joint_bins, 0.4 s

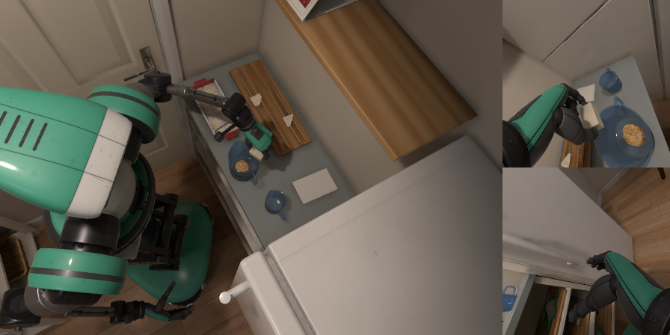R joints -51 16 -1 89 -1 37 113, 186 -235 766, 68 73 -11, 66 -67 -36, 96, tips 15 -12 123, 21 106 124, 4 106 125, -13 107 122, -28 104 102. L joints -4 48 7 131 54 -76 -6, 402 262 1030, 8 5 -100, -85 53 -4, 32, tips 15 -14 125, 15 -77 125, 6 -45 66, -10 -41 59, -22 -41 54. Torso joints 365. Base. Camera 348 -225 2089, 3 37 -93, 99 9 7

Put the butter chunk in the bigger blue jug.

128 128 128 128 128 128 128 255 128 128 128 128 128 128 128 128 128 128 128 128 128 128 128 90 122 153 144 140 130 98 44 128 128 128 128 128 128 128 128 128 128 128 128 128 128 128 128 128 128 128
